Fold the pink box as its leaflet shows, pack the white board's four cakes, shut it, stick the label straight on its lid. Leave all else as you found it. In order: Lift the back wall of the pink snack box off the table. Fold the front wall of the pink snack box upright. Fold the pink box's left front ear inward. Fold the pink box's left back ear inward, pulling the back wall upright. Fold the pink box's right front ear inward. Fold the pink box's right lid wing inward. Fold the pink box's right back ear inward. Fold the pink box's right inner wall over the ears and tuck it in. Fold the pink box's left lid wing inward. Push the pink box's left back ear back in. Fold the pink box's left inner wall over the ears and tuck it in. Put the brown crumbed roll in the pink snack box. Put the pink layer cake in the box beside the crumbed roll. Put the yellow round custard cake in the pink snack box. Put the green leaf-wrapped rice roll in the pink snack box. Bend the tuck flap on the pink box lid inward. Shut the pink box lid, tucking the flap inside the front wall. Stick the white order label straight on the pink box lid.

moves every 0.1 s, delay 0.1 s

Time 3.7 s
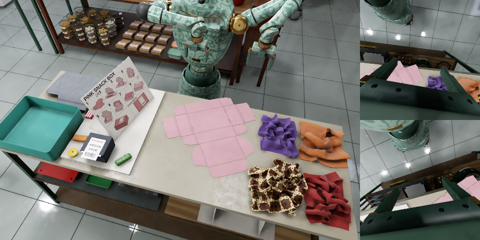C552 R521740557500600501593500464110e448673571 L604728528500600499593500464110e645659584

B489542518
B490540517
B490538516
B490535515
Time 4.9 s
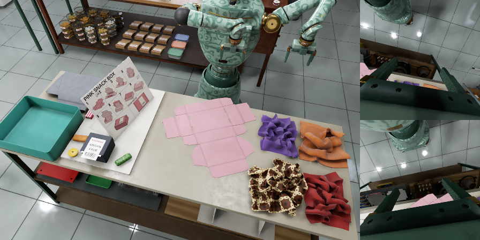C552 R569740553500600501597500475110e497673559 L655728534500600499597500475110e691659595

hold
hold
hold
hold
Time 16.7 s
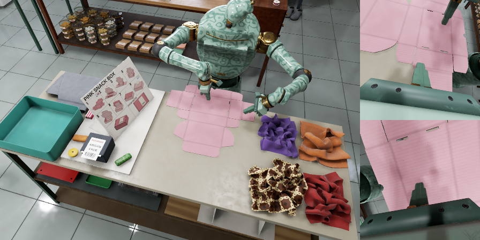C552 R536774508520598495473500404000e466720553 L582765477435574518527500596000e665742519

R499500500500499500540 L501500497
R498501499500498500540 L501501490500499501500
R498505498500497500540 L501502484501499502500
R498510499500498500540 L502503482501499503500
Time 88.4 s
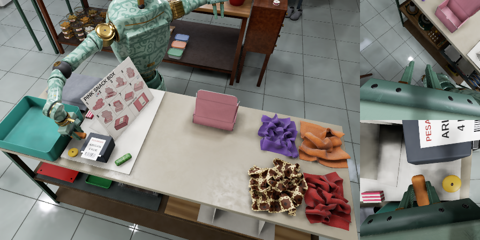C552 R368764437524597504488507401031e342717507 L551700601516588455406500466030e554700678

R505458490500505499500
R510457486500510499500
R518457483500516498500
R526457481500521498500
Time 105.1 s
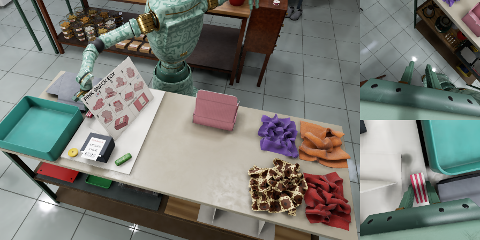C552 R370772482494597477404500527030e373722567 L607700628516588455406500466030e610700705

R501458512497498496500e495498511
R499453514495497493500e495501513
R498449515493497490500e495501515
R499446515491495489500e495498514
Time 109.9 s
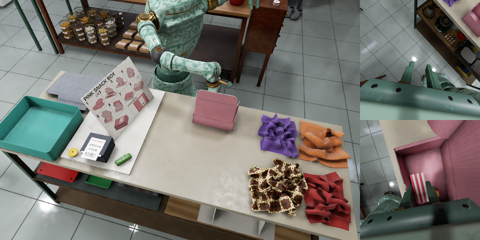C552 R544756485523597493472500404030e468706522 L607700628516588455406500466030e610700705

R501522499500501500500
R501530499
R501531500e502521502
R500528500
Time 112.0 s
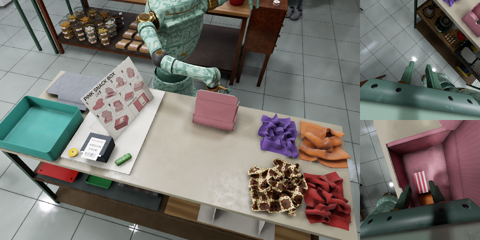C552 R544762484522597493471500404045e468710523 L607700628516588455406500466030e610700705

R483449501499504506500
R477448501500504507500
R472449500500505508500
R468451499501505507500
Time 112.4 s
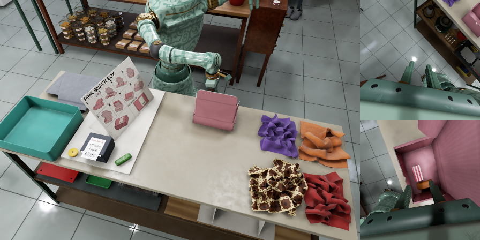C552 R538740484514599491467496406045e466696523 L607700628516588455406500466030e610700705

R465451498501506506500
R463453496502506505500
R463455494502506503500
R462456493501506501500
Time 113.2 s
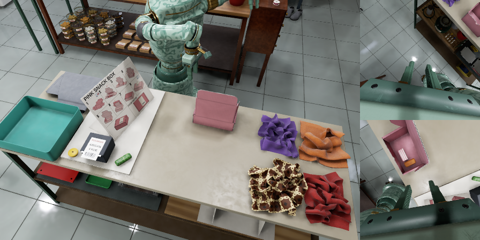C552 R507702480506599492453495412045e451673527 L607700628516588455406500466030e610700705

R454468493495503492500
R452471495494502491500
R455474496494502492500e457505505
R470484498496501495500e473504503
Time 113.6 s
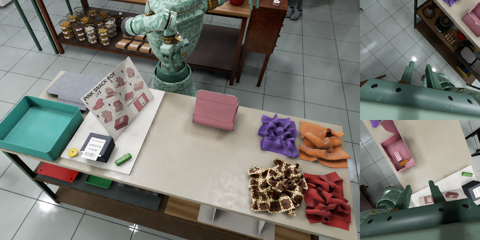C552 R488688476517597484448495414045e432669529 L607700628516588455406500466030e610700705

hold
R500500500500500500500
hold
hold
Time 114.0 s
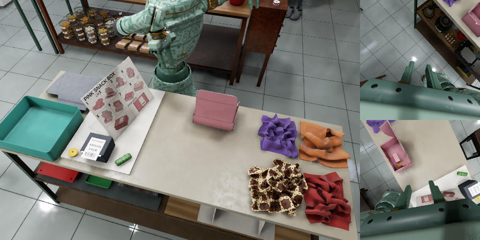C552 R481684476521596480447494415045e425670530 L607700628516588455406500466030e610700705

R500499501 B501492496
B503480490
B505466482
B506453476
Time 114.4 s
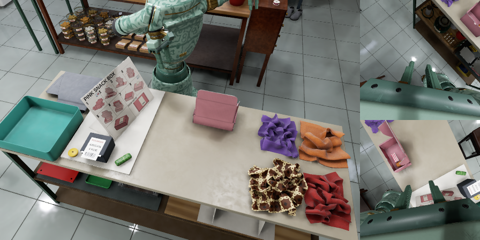C552 R477683474521596480446494416045e421670528 L605701625515588455405499467030e608700701

B506444471
B507440469
B507440469
B507443471
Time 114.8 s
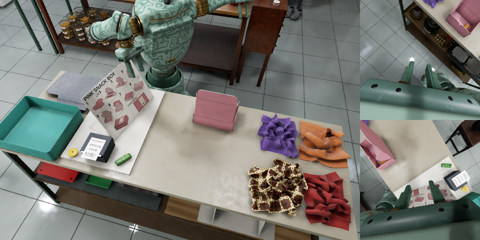C552 R444684460520596479440495420045e394670518 L584700599512588454403500475030e595700676

B506451475
B505462480
B503475487
B501489494
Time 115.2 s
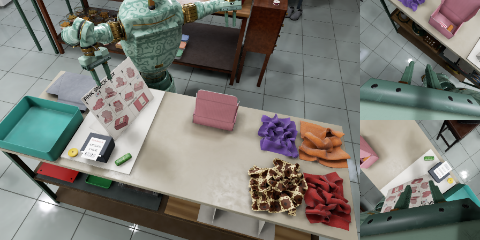C552 R413684448518596477434495425045e368670511 L563700577509588453402500482030e580700653

hold
hold
hold
hold
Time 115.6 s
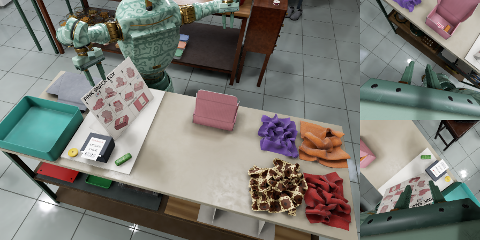C552 R410684448518596477433494426045e365670510 L561700575508588453401500483030e578700650

hold
R500499501
hold
hold
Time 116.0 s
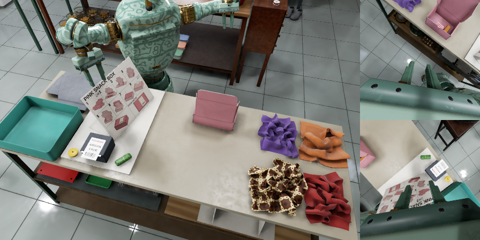C552 R410684448518596477433495426045e365670510 L561700575508588453401500483030e578700650

R483514490500502498521
R466528479501503497500
R456536473501504496500
R457535474500504496500
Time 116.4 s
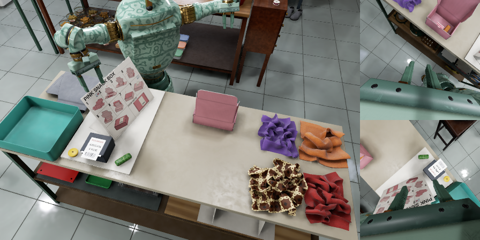C552 R403690444519595477431497427066e361674510 L561700575508588453401500483030e578700650

R459534476500505495500
R460535476499505495500
R460538477499505495500
R462540479499504496500
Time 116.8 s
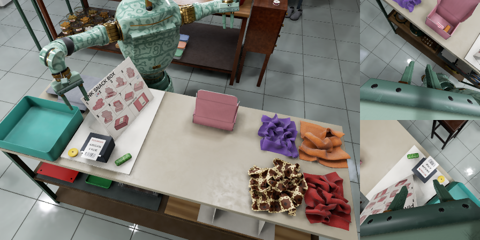C552 R386705433525594476427502432066e355684509 L561700575508588453401500483030e578700650

R466543482498505497500
R469546485497505499500
R472550487498505501500
R476552489498505502500
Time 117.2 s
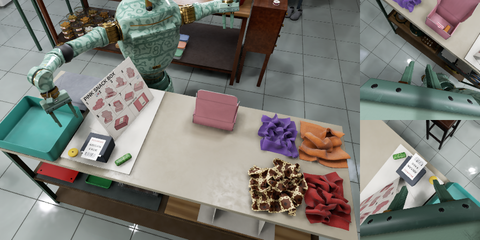C552 R371724425527592472422504437066e351693509 L561700575508588453401500483030e578700650

R482555491498506504500
R486555493498506506500
R490557494498505508500
R494553495498504509500
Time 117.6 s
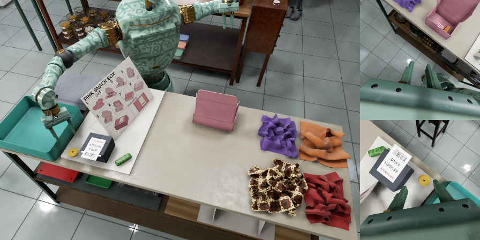C552 R362747420520593468417498444066e349703510 L561700575508588453401500483030e578700650

R497533497
R499511500499501502500
hold
hold
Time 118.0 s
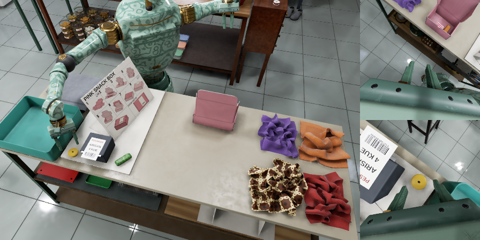C552 R360762419511593466416490447066e348709510 L561700575508588453401500483030e578700650

hold
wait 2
R499498501
hold
hold
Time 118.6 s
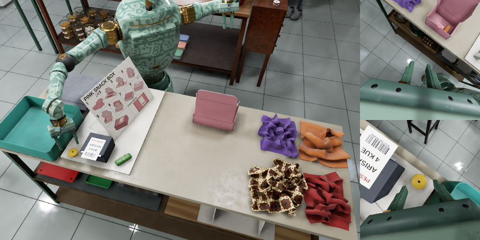C552 R360762419511593466416490447066e348708510 L561700575508588453401500483030e578700650

hold
R502510498
R503521495
R503524495
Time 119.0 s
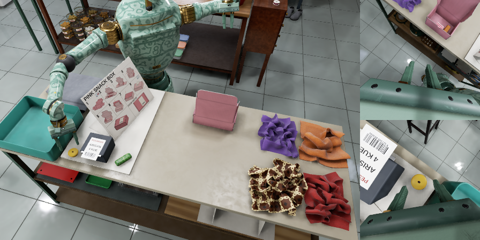C552 R361765419511593466416490447066e349709510 L561700575508588453401500483030e578700650

R502520497
R501515499
R500511500
R500506500
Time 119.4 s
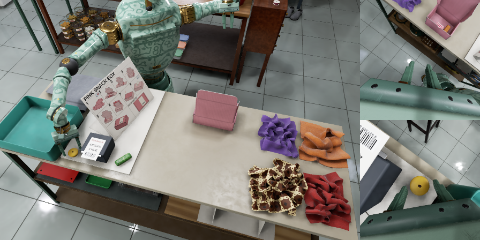C552 R362773417511593466416490447066e352713508 L561700575508588453401500483030e578700650

hold
hold
hold
R500499500500500500497
R500499500500500500496
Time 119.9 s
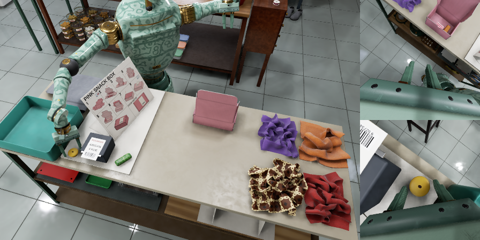C552 R362774417511593466416490447066e352714508 L561700575508588453401500483030e578700650

hold
R499499500500500500497
hold
R500500501500500500497
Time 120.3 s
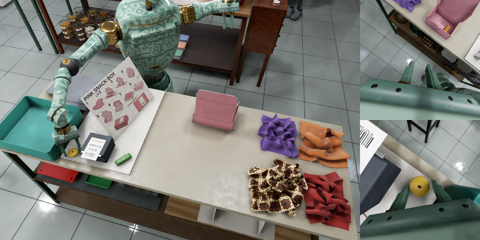C552 R361774417511593466416490447059e352714508 L561700575508588453401500483030e578700650

hold
R500499501500500500497
R500499500
R500499500500500500497
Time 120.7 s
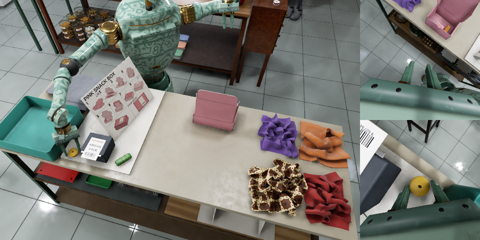C552 R362774417511593466416490447053e352714508 L561700575508588453401500483030e578700650

hold
R500500500500500500497
hold
hold
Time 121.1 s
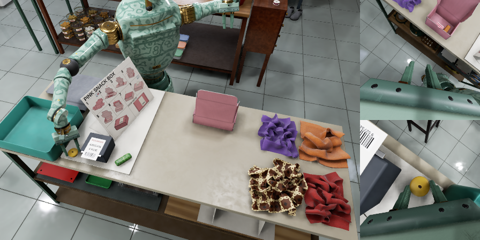C552 R362774417511593466416490447049e352714508 L561700575508588453401500483030e578700650

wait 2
R499500501500500500497
R499500501500500500496
hold
R500500500
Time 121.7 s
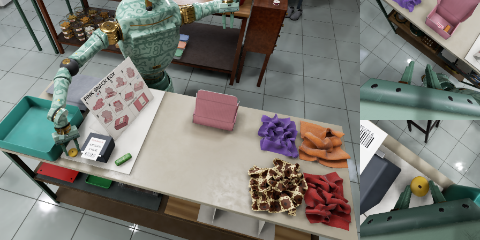C552 R361774417510593466416490447045e352714508 L561700575508588453401500483030e578700650

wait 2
R500487502
R500473504
R502463503500501499497
R507459501500502497496
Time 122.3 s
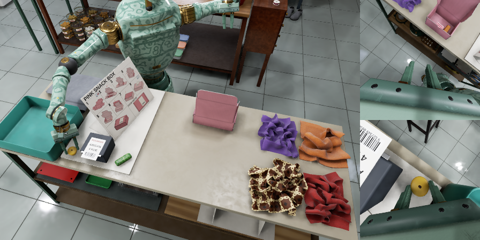C552 R361767418510593466416490447044e350710509 L561700575508588453401500483030e578700650

R514455498501504496509
R520452496501505496497
R527451496500506495500
R532453498500506494500
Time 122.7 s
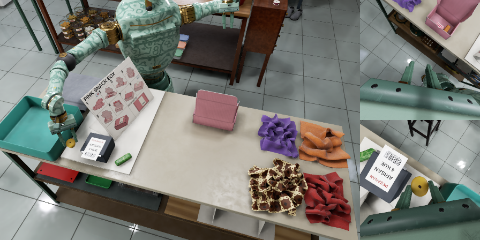C552 R368747417514593466412495452042e353702507 L561700575508588453401500483030e578700650

R537457502500506494496
R540461505500507495509
R544465510499507495497
R546469515498506495496
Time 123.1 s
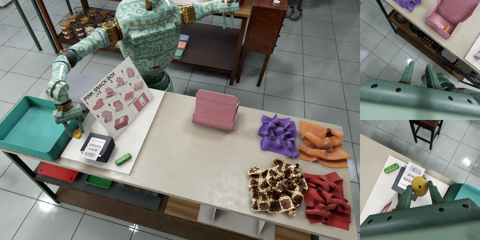C552 R382732417517592464408502460040e356697506 L561700575508588453401500483030e578700650

R547474520497506496509
R547477523497506496497
R547482526496505497500
R547484530495504497509
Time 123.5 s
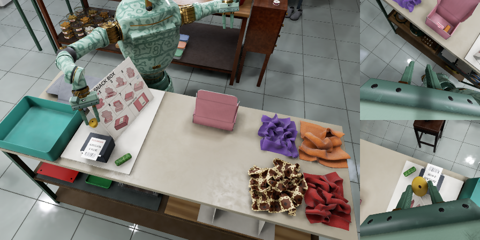C552 R402720425518589459405505469039e356694506 L561700575508588453401500483030e578700650

R545487532495504497500e499494502
R544489535494504497497
R543491536493503498500
R542492537493503498500
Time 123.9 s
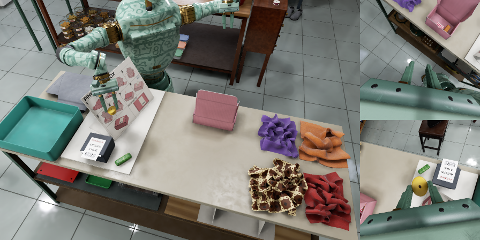C552 R423714440519584449403506475038e357691506 L561700575508588453401500483030e578700650

R541494539493503498496
R540494541492502497509
R538495541491502497500
R538496541490502497500
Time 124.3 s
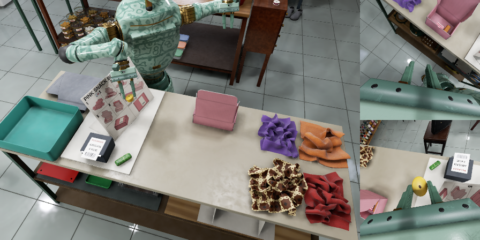C552 R439712455519577439403506478037e361689505 L561700575508588453401500483030e578700650

R538496543490502497500
R538496544489502496500e534479495
R537496544489502495500e539467501
R537496544489502495500e544458507
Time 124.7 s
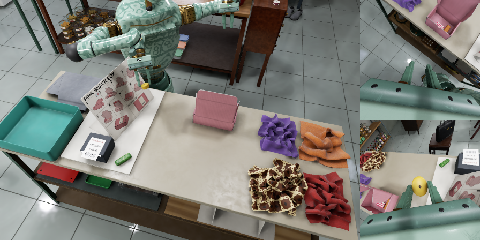C552 R455710473520566428402508480038e373683502 L561700575508588453401500483030e578700650

R537497543488502495500e551455513
R537498543488502494500e559454522
R538498543488501494500e564455532
R538499543487501494500e568460541
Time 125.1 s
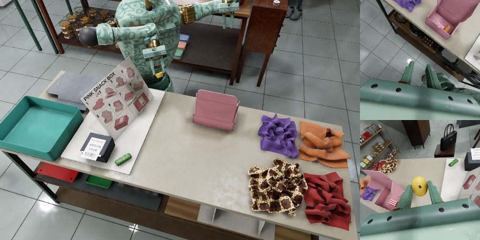C552 R471709491522550416402512481038e395664507 L561700575508588453401500483030e578700650

R539501541487502493500e570468550
R537501538488502493500e565480552
R524501525492501495500e541492534
hold
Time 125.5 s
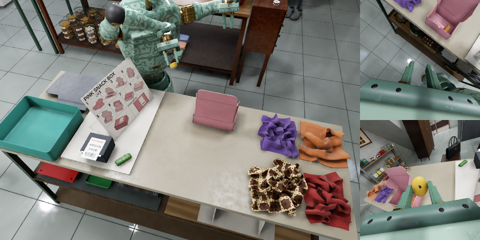C552 R487709508523531408403518482038e424650527 L561700575508588453401500483030e578700650

hold
hold
hold
B502503500
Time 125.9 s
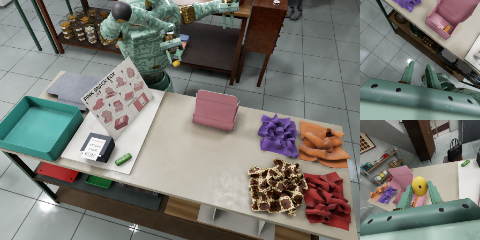C552 R489710510524528407404519481038e427650530 L561700575508588453401500483030e578700650

B506509500
B510516500
B513522500
B517528500
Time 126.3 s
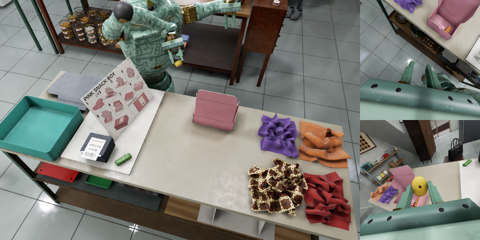C552 R493709509524528407404519481038e431650529 L565700575508588453401500483030e582700650

R500499501 B520533500
B523537500
B525540500
B527543500
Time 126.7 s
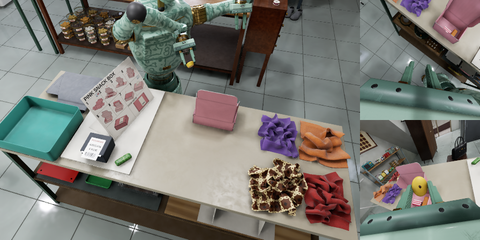C552 R509709508524528407404519481038e447650527 L580700573508588453401500483030e597700648

B528545500
B528545500
B528544500
B527544500
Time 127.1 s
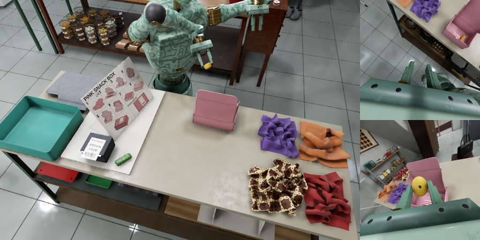C552 R531710505524528407404519481038e469650524 L603700570508588453401500483030e619700645

B525541500
B524539500
B522534500
B518529500
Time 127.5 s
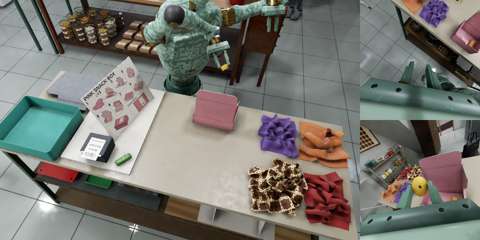C552 R552709502524528407404519481038e490650522 L623700567508588453401500483030e640700642

B514523500
B511518500
B507511500
hold
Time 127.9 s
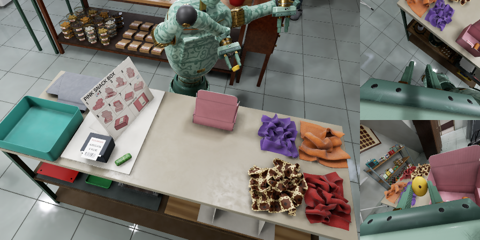C552 R564709500524528407404519481038e502650520 L636700565508588453401500483030e652700640

hold
hold
hold
hold
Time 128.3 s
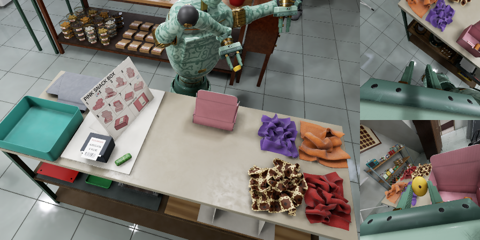C552 R565709500524528407404519481038e503650520 L636700565508588453401500483030e653700640

hold
hold
R491517490509504501500
R482535479518508503500e486518470
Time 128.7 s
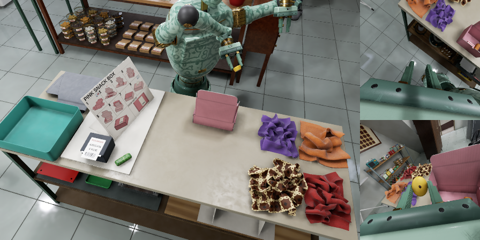C552 R565709500524528407404519481038e503650520 L637700565508588453401500483030e653700640

R478542474522510504500e481521467
R477542476523510504500e478524467
R477541478522510504500
R477542477522510504500
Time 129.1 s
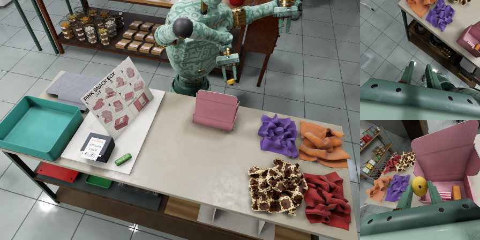C552 R557726491510555417401517499038e496659507 L637700565508588453401500483030e653700640

R477542476523510503500
R478542477523510503500
R478541478523510504500
R479538480521510504500
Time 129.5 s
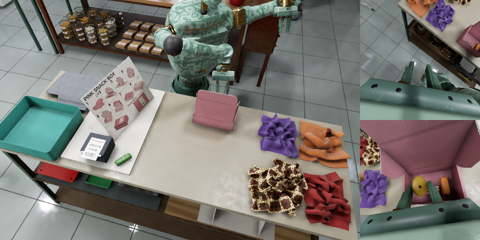C552 R547744481495580440402508519038e485673494 L637700565508588453401500483030e653700640

R486524487514506502500
R495508496
R499499501
R500498501
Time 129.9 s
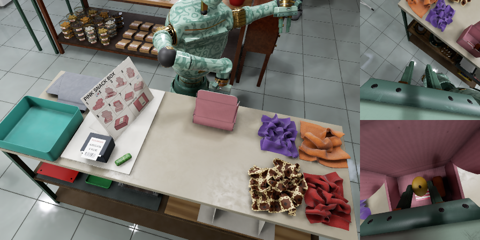C552 R541755475488590458404500528038e480682489 L637700565508588453401500483030e653700640

hold
hold
R498511497
R497523493
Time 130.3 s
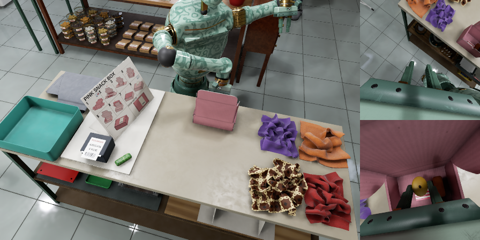C552 R541755475488590458404500528038e480682489 L637700565508588453401500483030e653700640

R496530489
R496529488500499500500
R497527492
R498525496
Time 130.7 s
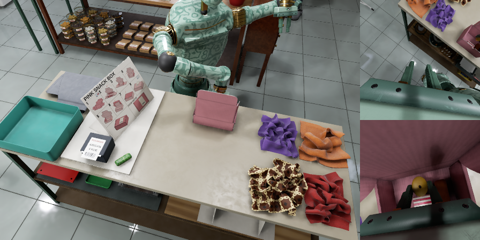C552 R540766471488590458404500528038e479690487 L637700565508588453401500483030e653700640

R500521499
R500516501
R500508501
R499503501500500500509
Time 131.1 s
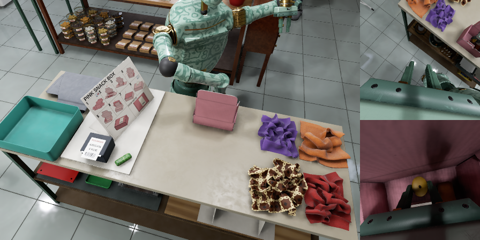C552 R540775470488590458404500528038e481696486 L637700565508588453401500483030e653700640

hold
hold
hold
hold
